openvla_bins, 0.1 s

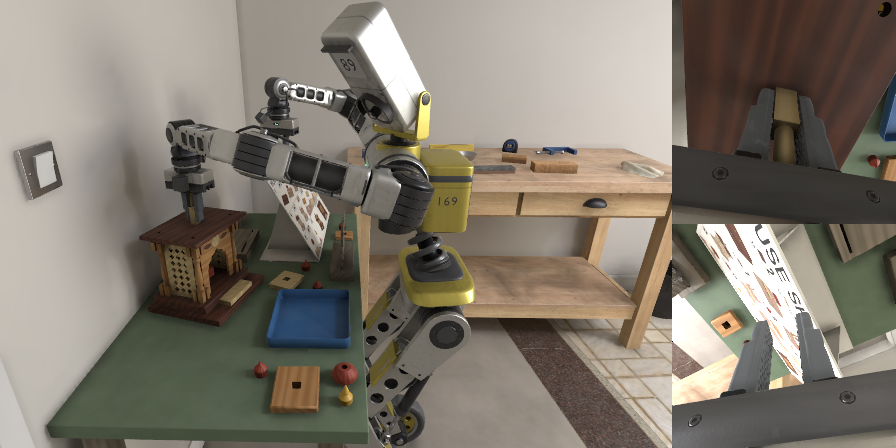R -174 -213 1343, 0 92 39, -95 -12 29, 22. L -361 -22 1080, 1 92 39, 95 12 -30, 18. Base. Camera 633, 0 -92 -39

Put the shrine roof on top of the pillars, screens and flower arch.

128 128 128 128 128 128 50 128 130 129 128 128 128 1 128 128 128
